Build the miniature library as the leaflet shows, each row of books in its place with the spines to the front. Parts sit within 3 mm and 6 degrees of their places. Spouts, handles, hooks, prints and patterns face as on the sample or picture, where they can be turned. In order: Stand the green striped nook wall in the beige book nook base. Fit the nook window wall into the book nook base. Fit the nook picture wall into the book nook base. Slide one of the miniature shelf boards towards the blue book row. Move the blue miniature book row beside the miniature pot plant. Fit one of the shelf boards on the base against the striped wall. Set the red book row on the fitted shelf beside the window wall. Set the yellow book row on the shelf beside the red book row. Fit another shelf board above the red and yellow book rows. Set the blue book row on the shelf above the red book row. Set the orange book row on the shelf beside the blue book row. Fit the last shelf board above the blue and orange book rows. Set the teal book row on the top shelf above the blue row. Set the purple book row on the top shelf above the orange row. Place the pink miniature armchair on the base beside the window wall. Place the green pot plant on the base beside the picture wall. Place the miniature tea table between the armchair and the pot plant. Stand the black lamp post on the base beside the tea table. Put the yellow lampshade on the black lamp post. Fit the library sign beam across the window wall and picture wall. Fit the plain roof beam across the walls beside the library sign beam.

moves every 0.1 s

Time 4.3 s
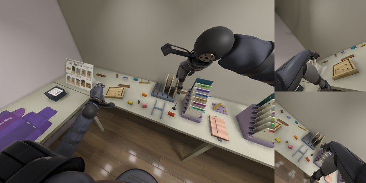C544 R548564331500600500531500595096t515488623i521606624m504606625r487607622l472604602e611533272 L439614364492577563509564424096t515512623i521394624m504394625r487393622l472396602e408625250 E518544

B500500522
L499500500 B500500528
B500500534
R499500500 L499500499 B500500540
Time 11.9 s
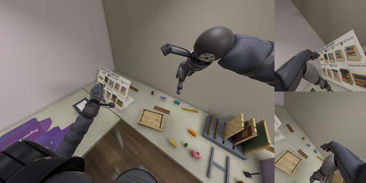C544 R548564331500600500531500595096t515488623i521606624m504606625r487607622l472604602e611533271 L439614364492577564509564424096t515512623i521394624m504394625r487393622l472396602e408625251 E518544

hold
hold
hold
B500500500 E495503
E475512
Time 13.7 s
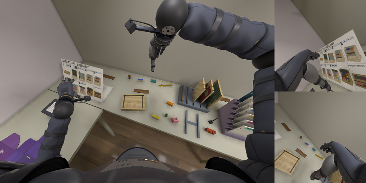C552 R519563343500600500508500600085t515497624i521596626m504598625r488598622l472598606e595531305 L400611342473577558532564430096t515512623i521394624m504394625r487393622l472396602e406622224 E500552

R541515502500516500500t500512500i500489500m500488500r500488500l501494503
R546517502500519500500t500512500i500489500m500488500r500488500l501491503
R547518502500520500500t500512500i500489500m500488500r500488500l500490502e527508483
R547518502500519500500t500512500i500489500m500488500r500488500l500489501
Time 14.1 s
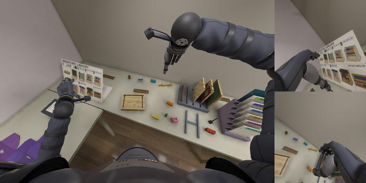C552 R539571344499600500536500593056t515511624i521582626m504583625r488583622l472586609e606535298 L400611342473577558532564430096t515512623i521394624m504394625r487393622l472396602e405622224 E500552

R547517502500519499500t500511500i500488500m500488500r500488500l500487500
R548517502500520499500t500510500i500488500m500488500r500488500l500488500
R548518502500520500500t500509500i500494500m500490500r500493500l500488500
R547518502500519500500t500508500i500494500m500495500r500495500l500495500
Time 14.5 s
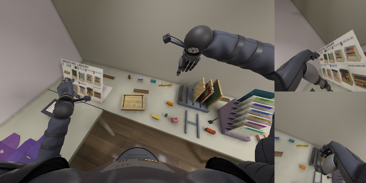C552 R557577345499600500558500581033t515522625i521570626m504570625r488570622l472573609e615540290 L400611342473577558532564430096t515512623i521394624m504394625r487393622l472396602e406622224 E500552

R547517502500519499500t500503500m500497500r500497500l500496500e518507481
R547517502499519499500t500499500i500498500m500499500e517506481
R547517503500520500500t500505499i500496499m500497499e515508482
R547518502500520500500t500502500i500499500m500499500e513508483
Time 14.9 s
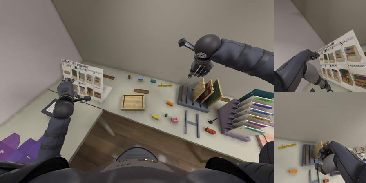C552 R580586346499600500581500558023t515527624i521565625m504566625r488567622l472569609e623544282 L400611342473577558532564430096t515512623i521394624m504394625r487393622l472396602e406622224 E500552

R548518503500519500500
R548518502500519499500
R547517502500520499500
R547517502500520500500
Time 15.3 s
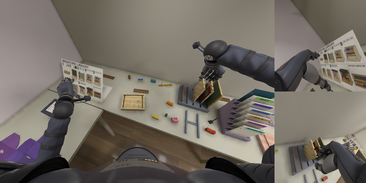C552 R601593347500600500595500532024t515527624i521566626m504566625r488567622l472569609e627547276 L400611342473577558532564430096t515512623i521394624m504394625r487393622l472396602e405622224 E500552

R547517503500519500500
R547518503500519499500e505504494
R547518502500519499500e502502496
R547517502500519500500
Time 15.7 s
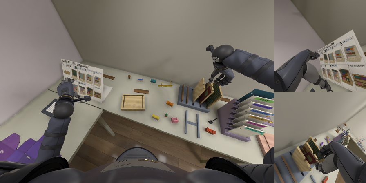C552 R621602348500600499600500504024t515527625i521566626m504566625r488567622l472569609e628549273 L400611342473577558532564430096t515512623i521394624m504394625r487393622l472396602e406622224 E500552

R546517502500519500500
R540515502501517499500
R532512502501513499500
R520507501500509500500
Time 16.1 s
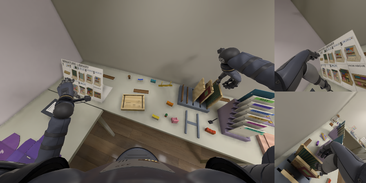C552 R638608349500600500598500481024t515527625i521566626m504566625r488567622l472569609e628552274 L400611342473577558532564430096t515512623i521394624m504394625r487393622l472396602e406622223 E500552

R511503500500505500500
R504501500
hold
hold
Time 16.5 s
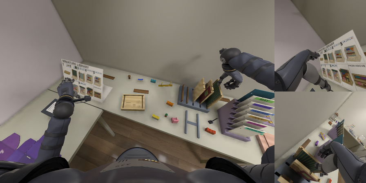C552 R639608349500600500598500478024t515527625i521566626m504566625r488567622l472569609e628552275 L400611342473577558532564430096t515512623i521394624m504394625r487393622l472396602e406622224 E500552

R502507500500500499500
R503514501
R503519501
R502520501
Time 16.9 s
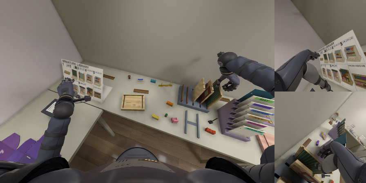C552 R641614349500600500598500478024t515527625i521566626m504566625r488567622l472569609e627554275 L400611342473577558532564430096t515512623i521394624m504394625r487393622l472396602e406622224 E500552

R501519500
R500515500e499501501
R499509500
hold
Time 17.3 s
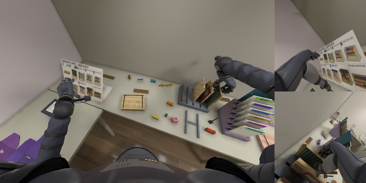C552 R640620349501600500598499478024t515527625i521566626m504566625r488567622l472569609e627555276 L400611342473577558532564430096t515512623i521394624m504394625r487393622l472396602e406622224 E500552

hold
Rt500504500i500495500m500496500r500495500l500496500
Rt500505500i500494500m500495500l500495500
Rt500505500i500494500m500495500r500495500l500495500
Rt500505500i500493500m500495500r500495500l500495500
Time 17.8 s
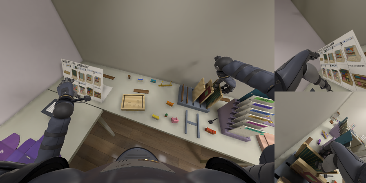C552 R640620349501600500598499478014t515532625i521561626m504561625r488562622l472564609e626555276 L400611342473577558532564430096t515512623i521394624m504394625r487393622l472396602e405622224 E500552

Rt500505500i500494500m500495500r500495500l500495500
Rt500505500i500493500m500494500r500494500l500495500
Rt500501500i500498499m500494500r500494500l500495500
Rm500494500r500494500l500495500
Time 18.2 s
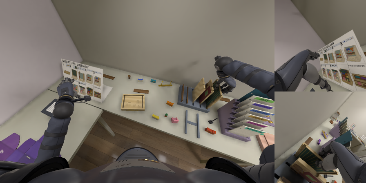C552 R641619349501600500598499478006t515534625i521556627m504555626r488555622l472558609e627555276 L400611342473577558532564430096t515512623i521394624m504394625r487393622l472396602e406622224 E500552

Rt500507498i500494498m500499499r500492500l500492500
Rt501516495i499490497m500499498
Rt502522492i499487496m500498497l501496500
Rt502523491i499487495m500496498r501495498
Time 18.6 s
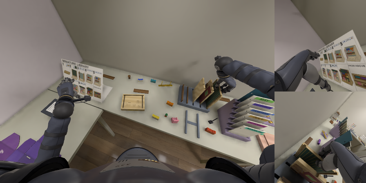C552 R640620349501600500598499478004t515535625i521554626m504554625r487550623l472551609e627555276 L400611342473577558532564430096t515512623i521394624m504394625r487393622l472396602e406622224 E500552

hold
hold
R500492500
R500484500
R500479500
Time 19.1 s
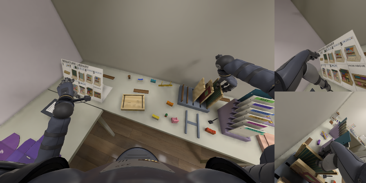C552 R640616349501600500598499478003t516535625i522554626m504553625r487550623l473550609e627554276 L400611342473577558532564430096t515512623i521394624m504394625r487393622l472396602e405622224 E500552

R500479499
R500483500
R500489500
hold
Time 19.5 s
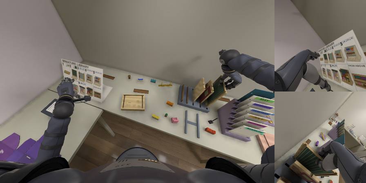C552 R641610349501600500598499478003t516536625i522555626m504553625r487550623l473550609e627552275 L400611342473577558532564430096t515512623i521394624m504394625r487393622l472396602e406622224 E500552

hold
hold
R496497491
R492494480
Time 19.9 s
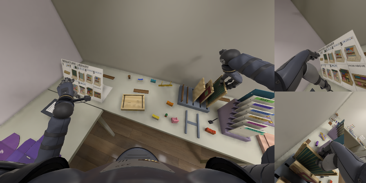C552 R640609348501600500598499478003t516536625i522555626m504553625r487550623l473550609e628552274 L400611341473577558532564430096t515512623i521394624m504394625r487393622l472396602e405622223 E500552

R489490469t500521492i498486495m501498499r501495497
R487488462
R486488459
R485488459500500500500
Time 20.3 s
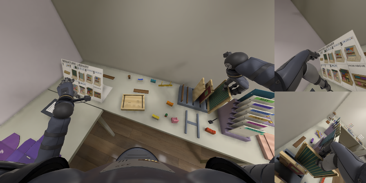C552 R635605333501600500598499478003t516536625i521555627m505553625r487549622l473550609e633551262 L400611342473577558532564430096t515512623i521394624m504394625r487393622l472396602e405622224 E500552

R482489460
R479489463
R479492471
R479494479
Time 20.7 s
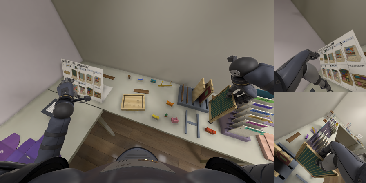C552 R627601318501600501598499478003t516536625i521555627m505553625r487548622l473550609e637550251 L400611342473577558532564430096t515512623i521394624m504394625r487393622l472396602e405622224 E500552

R479496484e501492497 Le500500499
R475497488e499485504 Le500500499
R469497491e496483512
R465498493499499500500e494482519
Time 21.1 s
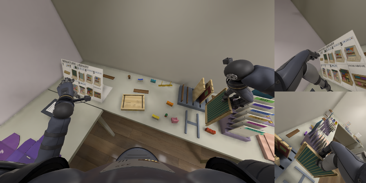C552 R617600312501600501598499478003t516536625i521555627m505553625r487549622l473550609e636545252 L400611342473577558532564430096t515512623i521394624m504394625r487393622l472396602e405622224 E500552

R461499498499495499500e492481525
R458500503499490499500
R458501505498487499500
R460502505498486498500
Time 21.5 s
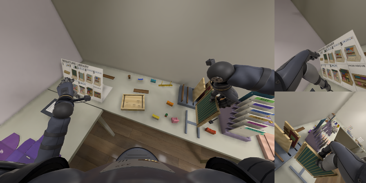C552 R598600312503600499600497491003t516536625i521555627m505553625r487548622l473550609e632538265 L400611342473577558532564430096t515512623i521394624m504394625r487393622l472396602e405622224 E500552

R461502505499485498500
R461502504499484498500e479489534
R461501504499484498500e475482534
R462501505500485498500t499521492i499485494m500499500e472482533
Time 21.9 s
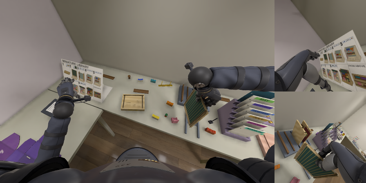C552 R582601314507600499599493514003t516536625i521555627m505553625r487548622l473550609e622533280 L400611342473577558532564430096t515512623i521394624m504394625r487393622l472396602e405622224 E500552

R462501505500485498500e470489532
R462502505500485498500e467487531
R462502504500485498500e464483529
R462501504500484497500e463487527
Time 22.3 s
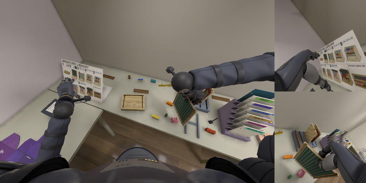C552 R565602316511599501593489536003t515536624i520555627m505553625r487549622l473550609e608527294 L400611342473577558532564430096t515512623i521394624m504394625r487393622l472396602e405622224 E500552

R462501504500484497500e464494525
R462501505500485498500e461488521
R462502505500485498500e458485519
R462501504501485498500e460490516
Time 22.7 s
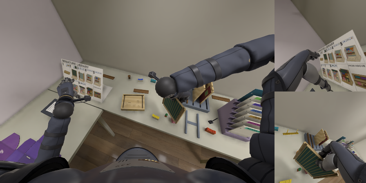C552 R549603319515599504581485556003t515536624i520555627m505553625r487549622l473550609e591522304 L400611342473577558532564430096t515512623i521394624m504394625r487393622l472396602e405622224 E500552

R462501504501485498500
R462501504501485498500
R462502504501485498500
R463502504501484498500
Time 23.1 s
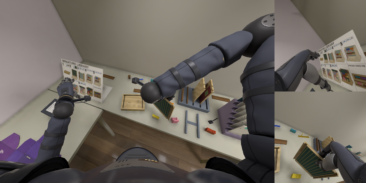C552 R533604321517598509566482573003t515536624i520555627m505553625r487549622l473550609e576522310 L400611342473577558532564430096t515512623i521394624m504394625r487393622l472396602e406622224 E500552

R463502504502484498500e466499506
R462501504502485498500e467499505
R462501504502485498500e468500503
R462501504502485498500e470500502
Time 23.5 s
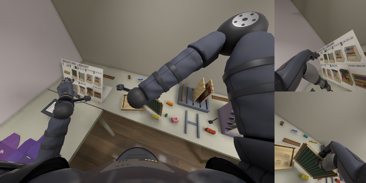C552 R516605323518597516547478585003t515536624i520555627m505553625r487549622l473550609e561522312 L400611342473577558532564430096t515512623i521394624m504394625r487393622l472396602e406622224 E500552

R463502505502484498500e474505502
R463502506502484498500e479509503
R465503509502485499500e481506501
R467503513502485499500e487510502
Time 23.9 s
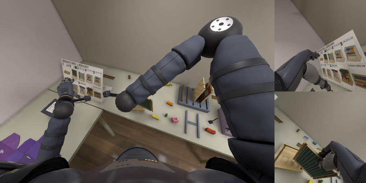C552 R500606326516596522526474593003t515536624i520555627m505553625r487549622l473550609e551524313 L400611342473577558532564430096t515512623i521394624m504394625r487393622l472396602e406622224 E500552

R471504519503485499500t498521492e496514504
R477505525503485499500e501509503
R485506531503484499500e510508503
R492506533503484500500e520514504
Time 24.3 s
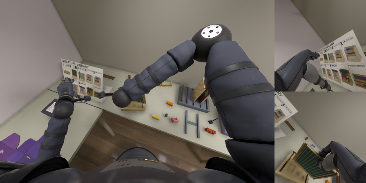C552 R490608335513595528506471595003t515536624i520555627m505553625r487549622l473550609e551529314 L400611342473577558532564430096t515512623i521394624m504394625r487393622l472396602e406622224 E500552

R499505532502486500500e526518504
R503504528502489500500e526518503
R503503519502493500500e520514502
R502501510501496500500e512510501
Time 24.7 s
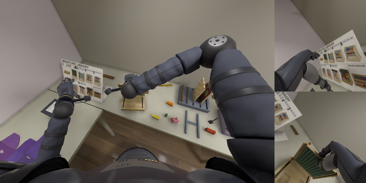C552 R489610348508594533487468594003t515536624i520555627m505554625r487549622l473550609e560536315 L400611341473577558532564430096t515512623i521394624m504394625r487393622l472396602e405622223 E500552

R501500503
hold
hold
hold
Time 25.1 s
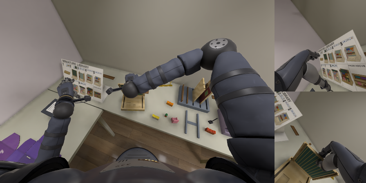C552 R489611349508594534486468594003t515536624i520555627m505554625r487549622l473550609e562538316 L400611342473577558532564430096t515512623i521394624m504394625r487393622l472396602e406622224 E500552

R500500499503498501500e502504500
R500501498505497502500e507510501
R500502497505497502500e507513501
R501503498505498501500e506513501
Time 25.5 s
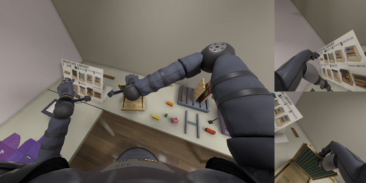C552 R489611349504592539483463591003t515536624i520555627m505554625r487549622l473550609e564541316 L400611342473577558532564430096t515512623i521394624m504394625r487393622l472396602e406622223 E500552

R500507499
R499508499502499500500e503515500
R499506498e504516500 Le499502501
R500502498e505512500
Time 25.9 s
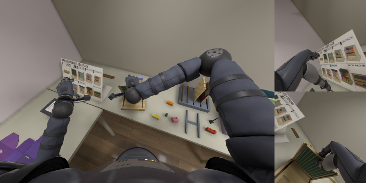C552 R489613348504591542482460590003t515536624i520555627m505554625r487549622l473550609e565546316 L400610342473577558532564430096t515512623i521394624m504394625r487393622l472396602e405621224 E500552

R501500498
R501502497
R500500498
R500501497
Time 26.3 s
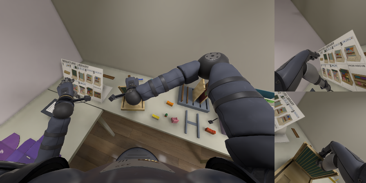C552 R489614348504591542482459590003t515536624i520555627m505554625r487549622l473550609e566549316 L400611342473577558532564430096t515512623i521394624m504394625r487393622l472396602e405622224 E500552

R500501497
R500499498499500500500
R499498503496500500500
R499497510493500500500
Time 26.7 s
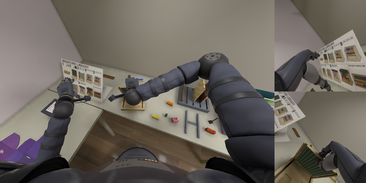C552 R489614347504591541482461590003t515536624i520555627m505554625r487549622l473550609e566549316 L400611342473577558532564430096t515512623i521394624m504394625r487393622l472396602e405622224 E500552

R499496516491500500500
R500496518489500501500
R500496518489500501500e505492499
R499497518490500500500e500491500
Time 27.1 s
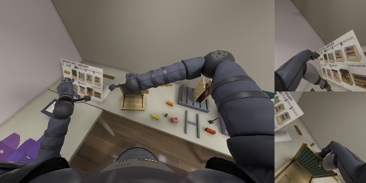C552 R489614353503596527483474595003t515536624i520555627m505554625r487549622l473550609e568546315 L400611342473577558532564430096t515512623i521394624m504394625r487393622l472396602e406622224 E500552

R498498517491500500500 Le500499500
R499499516492500501500
R500499512494500501500
R500498508496500500500
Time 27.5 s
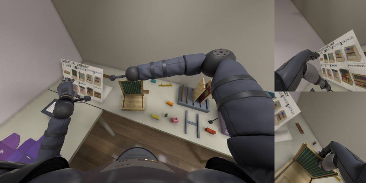C552 R488613360503599513483487598003t515536624i520555627m505554625r487549622l473550609e568546315 L400611342473577558532564430096t515512623i521394624m504394625r487393622l472396602e406622224 E500552

R500499504498500500500
hold
hold
hold
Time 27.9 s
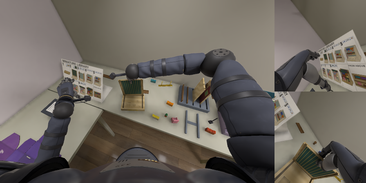C552 R488613362503599511483489598003t515536624i520555627m505554625r487549622l473550609e568546316 L400611342473577558532564430096t515512623i521394624m504394625r487393622l472396602e405622224 E500552

R500501500t501531486i499479491m500496498r502493496
R501503501t503541477i498473486m500492495r502491495
R502505501500500501500t503542476r502492495
R504508500t503542476m500492496l500499500
